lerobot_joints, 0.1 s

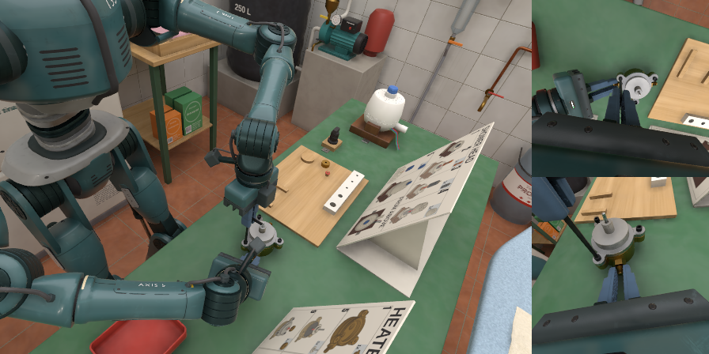R joints 48 23 -67 63 -71 59 -83, 495 -10 18, -10 79 -60, 99 13 0, 11. L joints 83 15 -95 86 -97 82 -116, 466 11 125, 2 0 -100, 15 99 0, 5. Torso joints 455. Base. Camera 640 -383 652, -26 68 -68, 88 46 12
{"right_j1.pos": 48.4, "right_j2.pos": 23.0, "right_j3.pos": -66.7, "right_j4.pos": 63.2, "right_j5.pos": -71.3, "right_j6.pos": 59.2, "right_j7.pos": -82.9, "right_grip.pos": 10, "left_j1.pos": 83.4, "left_j2.pos": 14.7, "left_j3.pos": -95.2, "left_j4.pos": 86.4, "left_j5.pos": -96.9, "left_j6.pos": 82.3, "left_j7.pos": -116.2, "left_grip.pos": 4, "t1.pos": 454.9, "forward.pos": 0.0, "left.pos": 0.0, "turn_left.pos": 0.0}

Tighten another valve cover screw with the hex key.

{"right_j1.pos": 48.5, "right_j2.pos": 23.0, "right_j3.pos": -66.7, "right_j4.pos": 63.0, "right_j5.pos": -71.2, "right_j6.pos": 59.4, "right_j7.pos": -83.1, "right_grip.pos": 0, "left_j1.pos": 83.7, "left_j2.pos": 14.4, "left_j3.pos": -95.1, "left_j4.pos": 86.5, "left_j5.pos": -97.2, "left_j6.pos": 83.1, "left_j7.pos": -109.3, "left_grip.pos": 0, "t1.pos": 455.0, "forward.pos": 0.0, "left.pos": 0.0, "turn_left.pos": 0.0}
